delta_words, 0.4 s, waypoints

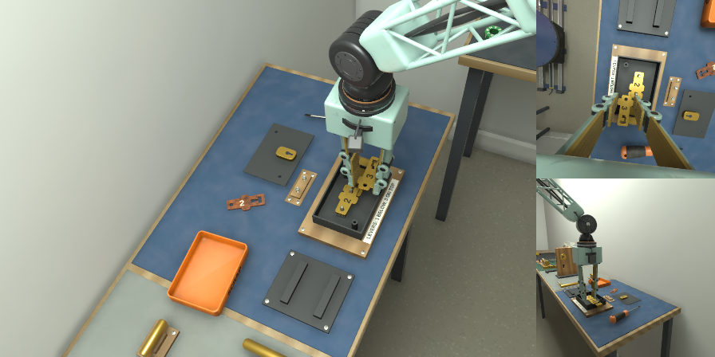R 75 917 624, 1 100 1, -89 1 46, 38. Camera 990, -11 82 57, 99 13 0

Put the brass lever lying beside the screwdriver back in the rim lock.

R left 46 down 1 near 39 tipleft 1 close 38
